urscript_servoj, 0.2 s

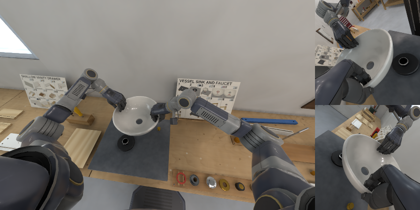R joints 26 63 -80 94 75 -62 -18, 438 55 1021, 0 5 -100, 18 98 5, 3, tips 15 38 124, 21 55 126, 4 56 125, -12 55 122, -28 59 110. L joints 54 69 -71 60 103 -101 -95, 489 303 1019, -2 -7 -100, 21 98 -7, 3, tips 16 -39 124, 21 -57 126, 5 -57 126, -12 -58 122, -26 -61 109. Torso joints 681. Base. Camera 115 13 1538, 64 8 -76, 13 -99 0
servoj([0.4485, 1.0966, -1.4031, 1.6400, 1.3094, -1.0808, -0.3168]) # right
rq_move(248) # right
set_thumb([0.015, 0.038, 0.124]) # right
set_index([0.021, 0.055, 0.126]) # right
set_middle([0.004, 0.056, 0.125]) # right
set_ring([-0.012, 0.055, 0.122]) # right
set_little([-0.028, 0.059, 0.110]) # right
servoj([0.9424, 1.1989, -1.2338, 1.0483, 1.7921, -1.7611, -1.6588]) # left
rq_move(248) # left
set_thumb([0.016, -0.039, 0.124]) # left
set_index([0.021, -0.057, 0.126]) # left
set_middle([0.005, -0.057, 0.126]) # left
set_ring([-0.012, -0.058, 0.122]) # left
set_little([-0.026, -0.061, 0.109]) # left
set_torso([0.681])
set_base([0.000, 0.000, 0.0000])

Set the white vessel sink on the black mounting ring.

servoj([0.3920, 1.1162, -1.3822, 1.5965, 1.2962, -1.0762, -0.2869]) # right
rq_move(255) # right
set_thumb([0.025, 0.090, 0.083]) # right
set_index([0.019, 0.021, 0.105]) # right
set_middle([0.005, 0.038, 0.116]) # right
set_ring([-0.012, 0.046, 0.118]) # right
set_little([-0.027, 0.054, 0.109]) # right
servoj([0.9233, 1.2288, -1.2192, 0.9795, 1.7859, -1.7748, -1.6936]) # left
rq_move(255) # left
set_thumb([0.025, -0.089, 0.083]) # left
set_index([0.019, -0.023, 0.105]) # left
set_middle([0.005, -0.037, 0.114]) # left
set_ring([-0.012, -0.051, 0.119]) # left
set_little([-0.026, -0.059, 0.109]) # left
set_torso([0.682])
set_base([0.000, 0.000, -0.0001])
